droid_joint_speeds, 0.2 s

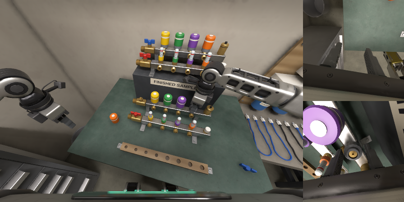R joints 64 50 -74 106 73 -90 -5, 424 -216 913, 0 0 -100, 86 -52 0, 47. L joints 94 86 -106 126 83 -80 15, 318 352 953, 0 0 -100, -42 -91 0, 51. Torso joints 462. Base. Head 0 50. Camera 117 0 1331, 64 0 -77, 0 -100 0

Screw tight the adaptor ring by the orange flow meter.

[0.13, 0.02, -0.18, 0.00, 0.07, 0.10, -2.21, 0.57, -0.01, 0.00, -0.01, 0.00, -0.01, 0.01, 0.00, 0.54, 0.003, 0.000, 0.000, 0.00, 0.00, 0.00]
